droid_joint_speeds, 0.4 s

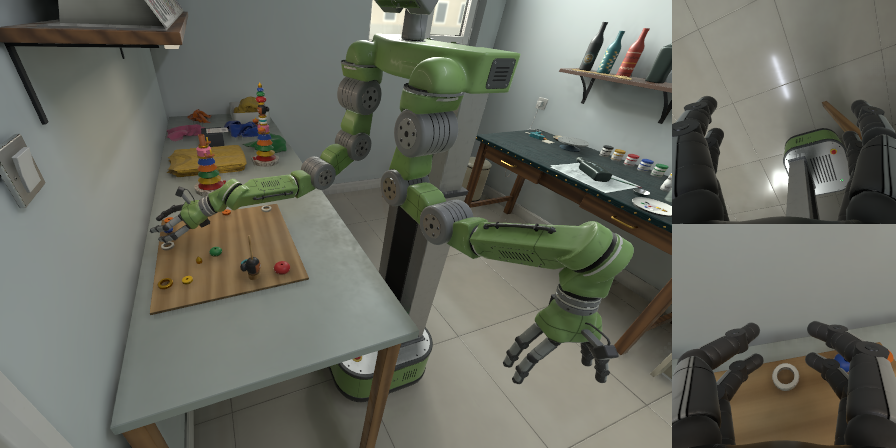R joints -17 4 47 47 -26 -48 145, 756 -101 85, 89 -16 -42, -18 -98 1, 46, tips 18 -31 146, 18 31 147, -18 31 147, -18 -31 147. L joints 96 -13 86 47 53 -139 116, 29 660 124, -2 19 -98, 93 -36 -9, 126, tips 18 74 147, 18 -74 147, -18 -74 147, -18 74 147. Torso joints 647. Base. Camera 556 833 664, -31 -77 -56, -94 35 4

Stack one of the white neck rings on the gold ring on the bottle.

[0.00, 0.03, -0.04, -0.02, -0.04, 0.04, 0.02, 0.64, 0.000, 0.000, 0.000, 0.000, 0.000, 0.000, 0.000, 0.000, 0.000, 0.000, 0.000, 0.000, 0.00, 0.00, 0.00, 0.00, 0.00, 0.00, 0.00, 0.00, 0.000, 0.000, 0.000, 0.000, 0.000, 0.000, 0.000, 0.000, 0.000, 0.000, 0.000, 0.000, 0.000, 0.000, 0.000, 0.000]
